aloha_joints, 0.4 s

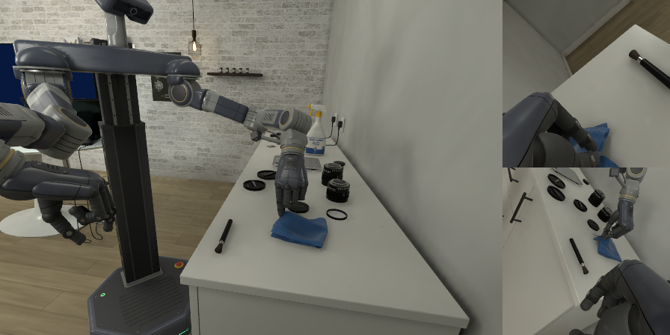R joints -1 78 46 31 1 -115 -101, 619 -166 119, -1 18 -98, -7 98 18, 13, tips 15 27 124, 15 67 126, 7 44 74, -10 40 66, -22 39 60. L joints 40 74 -73 58 88 -64 -36, 642 230 53, 0 0 -100, -70 72 1, 0, tips 14 -39 125, 17 -53 126, 6 -45 63, -10 -43 56, -22 -42 51. Torso joints 547. Camera 1041 -164 346, -77 56 -31, 58 81 3
[0.706, 1.289, -1.277, 1.011, 1.533, -1.118, -0.624, 0.00, 0.014, -0.039, 0.125, 0.017, -0.053, 0.126, 0.006, -0.045, 0.063, -0.010, -0.043, 0.056, -0.022, -0.042, 0.051, -0.011, 1.363, 0.811, 0.536, 0.018, -2.001, -1.759, 0.14, 0.015, 0.027, 0.124, 0.015, 0.067, 0.126, 0.007, 0.044, 0.074, -0.010, 0.040, 0.066, -0.022, 0.039, 0.060, 0.547]

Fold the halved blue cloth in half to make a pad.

[0.700, 1.262, -1.299, 0.979, 1.539, -1.082, -0.661, 0.00, 0.018, -0.065, 0.115, 0.021, -0.028, 0.114, 0.006, -0.045, 0.063, -0.011, -0.043, 0.055, -0.022, -0.042, 0.051, -0.010, 1.360, 0.811, 0.536, 0.018, -1.998, -1.761, 0.13, 0.015, 0.027, 0.124, 0.015, 0.066, 0.126, 0.007, 0.044, 0.074, -0.010, 0.040, 0.066, -0.021, 0.040, 0.059, 0.549]
